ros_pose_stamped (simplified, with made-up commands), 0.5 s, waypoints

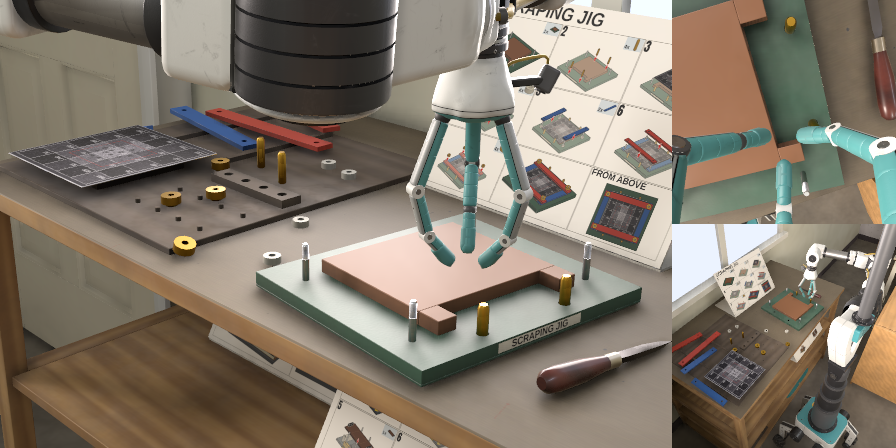R 476 -392 95, 1 0 -100, -71 -71 0, 28, tips 0 -20 199, 18 10 200, -17 10 200. Base. Camera -222 -1118 508, 55 75 -36, 81 -59 0
pose: {position: {x: 0.4763, y: -0.3921, z: 0.0954}, orientation: {x: -0.924, y: 0.383, z: -0.002, w: 0.001}}
gripper: {position: 0.0277}
thumb: {thumb_x: 0.0000, thumb_y: -0.0205, thumb_z: 0.1993}
index: {index_x: 0.0178, index_y: 0.0100, index_z: 0.2000}
middle: {middle_x: -0.0172, middle_y: 0.0101, middle_z: 0.2000}
base: {forward: 0.0000, left: 0.0000, turn_left: 0.000}

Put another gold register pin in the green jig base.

pose: {position: {x: 0.5223, y: -0.1844, z: 0.1026}, orientation: {x: -0.924, y: 0.382, z: -0.001, w: 0.000}}
gripper: {position: 0.0296}
thumb: {thumb_x: 0.0000, thumb_y: -0.0212, thumb_z: 0.1993}
index: {index_x: 0.0190, index_y: 0.0104, index_z: 0.2000}
middle: {middle_x: -0.0182, middle_y: 0.0105, middle_z: 0.1999}
base: {forward: -0.0001, left: 0.0000, turn_left: 0.000}
